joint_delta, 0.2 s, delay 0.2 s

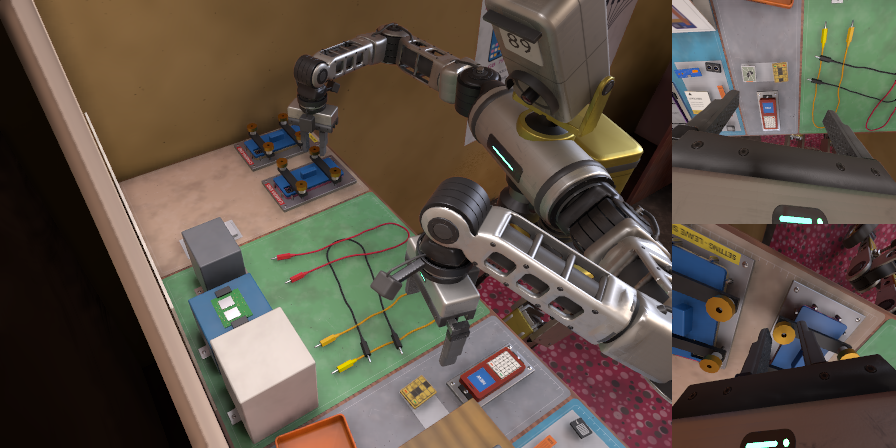R joints 84 75 -77 110 91 -98 162, 390 -358 58, 0 0 -100, -80 61 0, 34. L joints 128 60 -100 106 -65 107 -132, 380 279 217, 0 0 -100, 0 -100 0, 110. Torso joints 281. Base. Camera 607 608 794, -19 -67 -71, -96 28 -1

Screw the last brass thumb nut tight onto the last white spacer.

R493498510497500494001506 B500500500
